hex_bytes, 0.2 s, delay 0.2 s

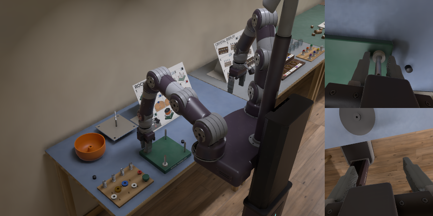R 397 913 1507, 0 100 -1, 70 0 72, 94. L -81 1167 1302, 0 100 0, -63 0 78, 36. Base. Camera 1219, 0 57 82, 100 0 0

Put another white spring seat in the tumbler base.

8008008008008008000008077EF63681280882B9E3800800800
